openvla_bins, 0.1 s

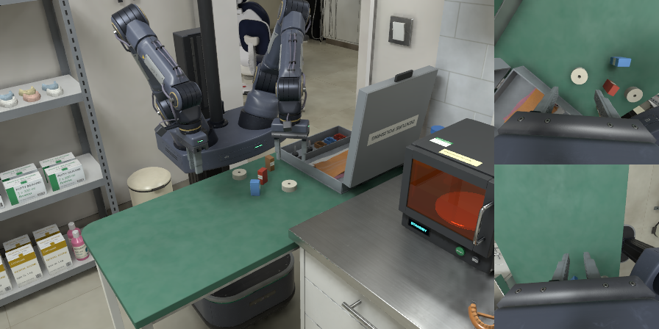R -152 8 1352, 7 87 48, -54 -37 76, 27. L 140 -27 1454, 7 87 49, -96 -7 26, 70. Base. Camera 804, -6 -87 -48

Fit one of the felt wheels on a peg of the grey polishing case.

118 130 125 128 128 128 63 126 134 130 128 125 126 162 128 128 128
